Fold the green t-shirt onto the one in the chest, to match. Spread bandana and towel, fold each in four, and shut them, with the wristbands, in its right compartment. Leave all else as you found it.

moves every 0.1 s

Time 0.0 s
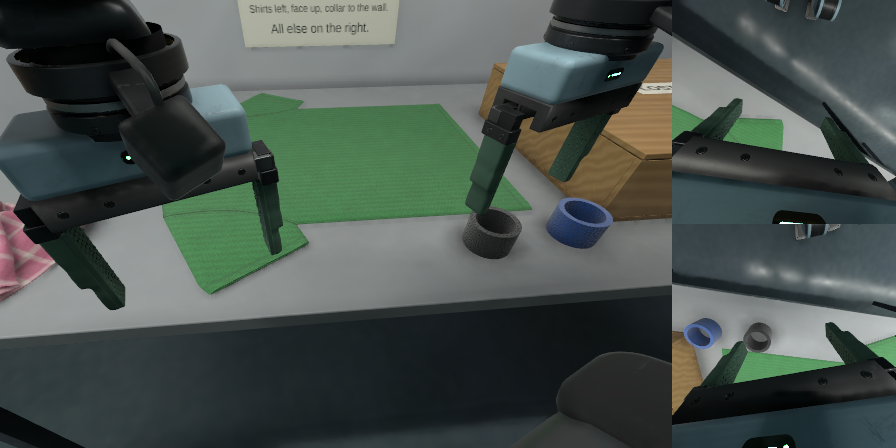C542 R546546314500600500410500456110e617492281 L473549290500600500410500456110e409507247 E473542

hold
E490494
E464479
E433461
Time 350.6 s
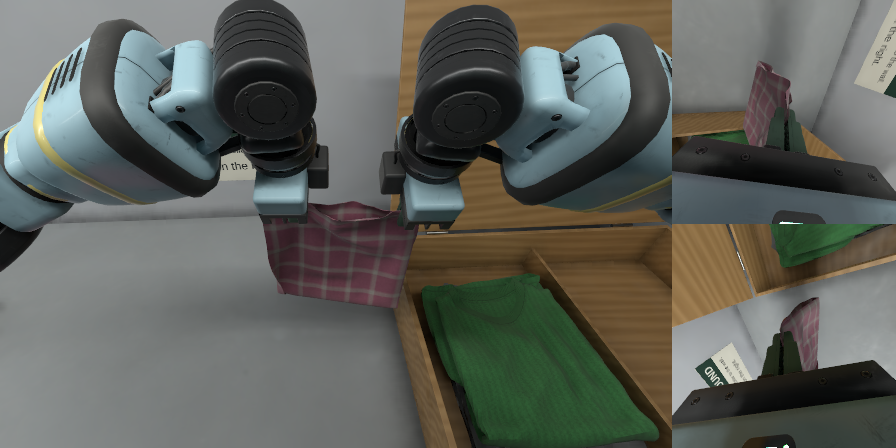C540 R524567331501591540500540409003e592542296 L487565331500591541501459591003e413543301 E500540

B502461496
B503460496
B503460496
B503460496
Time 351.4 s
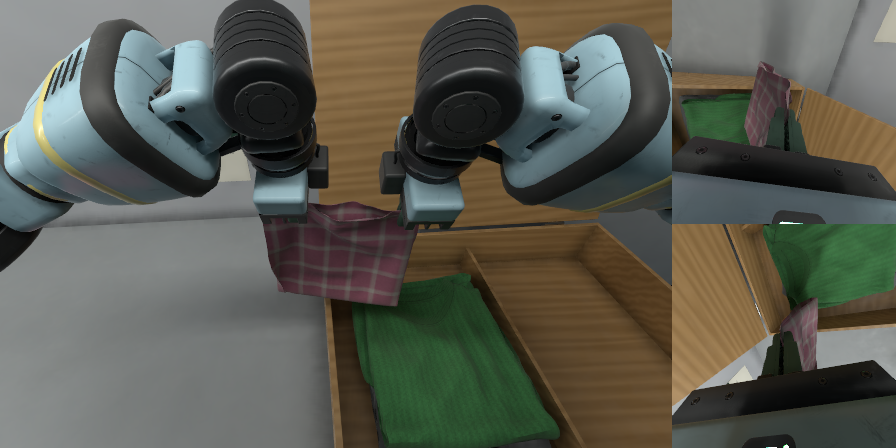C540 R524566331501591541500541409003e595542297 L487565331500591541501459591003e415543302 E500540

B503460496
B503461495
B502461496
B502461496
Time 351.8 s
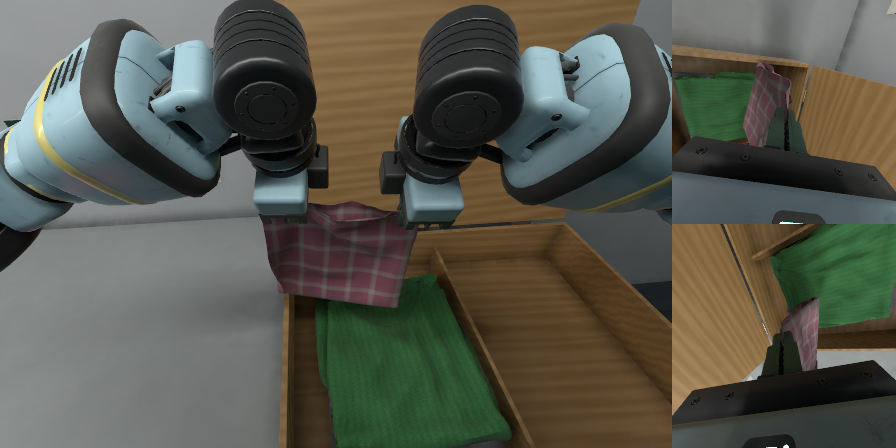C540 R524567331501591540500540409003e595542296 L487565331500591541501459591003e415543301 E500540

B502462496
B503463496
B503463496
B502464496
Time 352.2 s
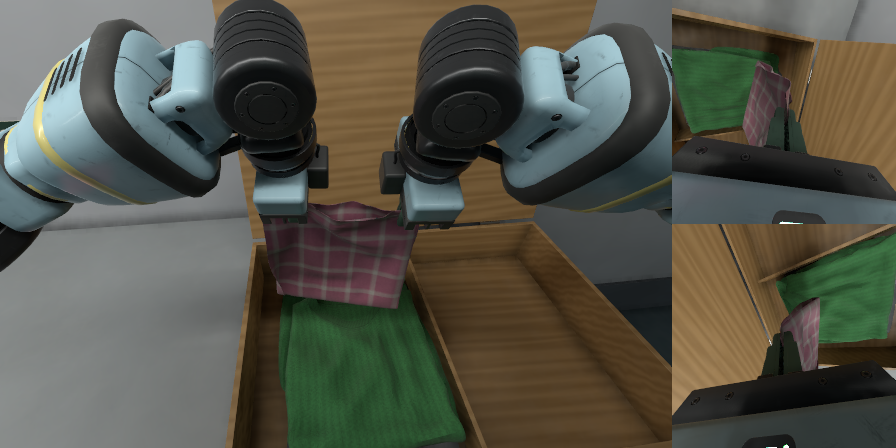C540 R524567331501591540500540409003e592542296 L487565331500591541501459591003e413543301 E500540

B502465496
B502466496
B502467496
B502468497
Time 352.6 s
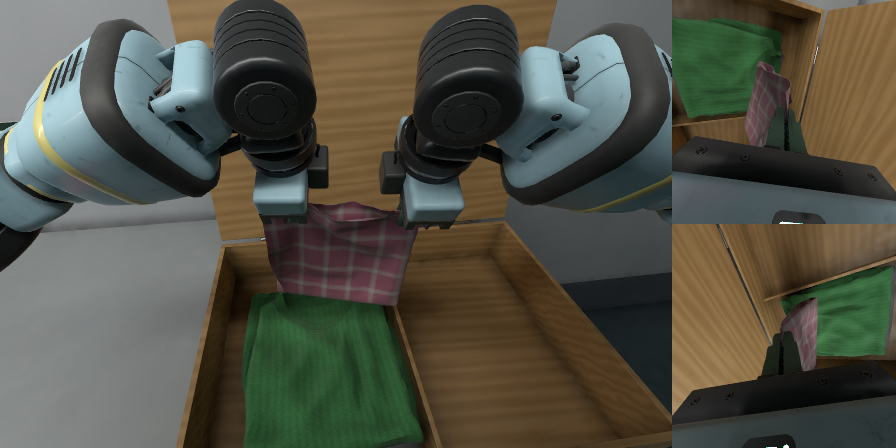C540 R524567331501591540500540409003e593542297 L487565331500591541501459591003e413543301 E500540

B502469497
B502471497
B502472497
B502474497
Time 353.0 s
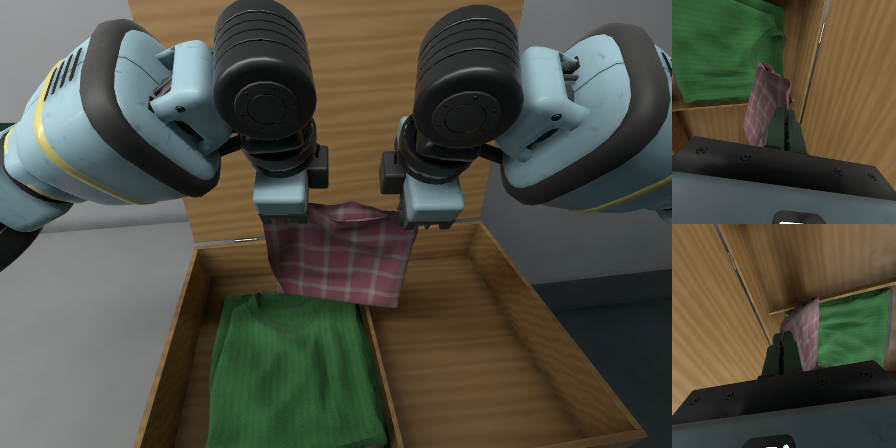C540 R524567331501591540500540409003e593542297 L487565331500591541501459591003e414543301 E500540

B502475497
B501476497
B501477498
B501479498
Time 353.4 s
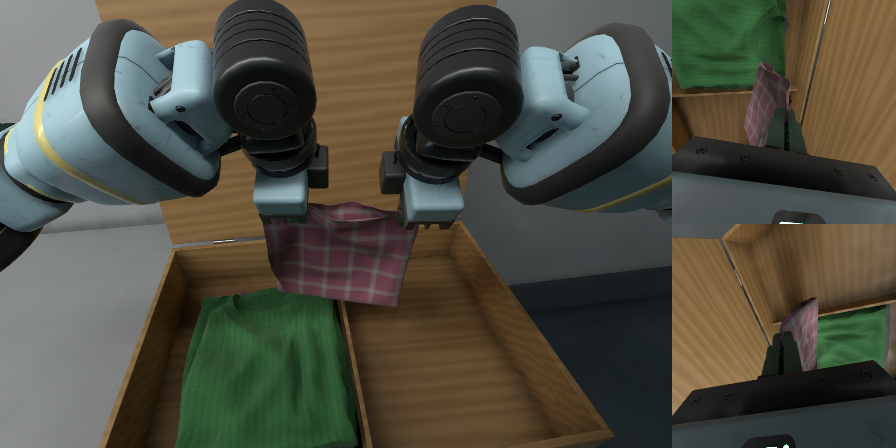C540 R524567331501591540500540409003e593542297 L487565331500591541501459591003e414543301 E500540

B502481498
B502483498
B501485498
B500486498
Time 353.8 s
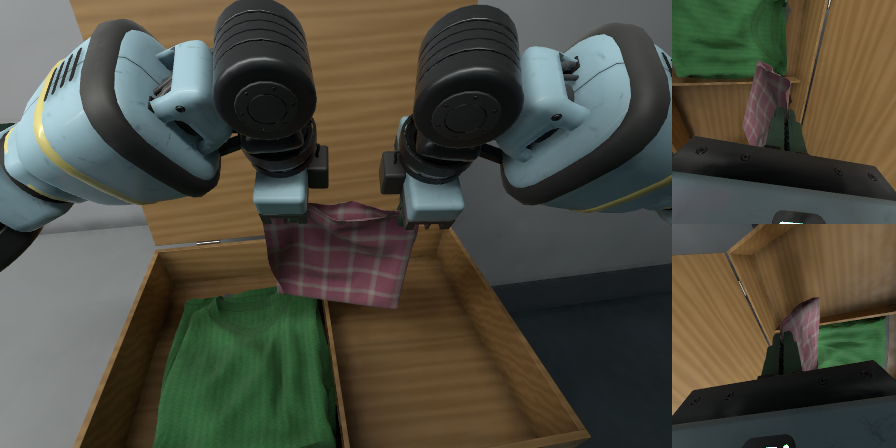C540 R524567331501591540500540409003e594542296 L487565331500591541501459591003e415543301 E500540

B501488499
B501490499
B501491499
B500493499
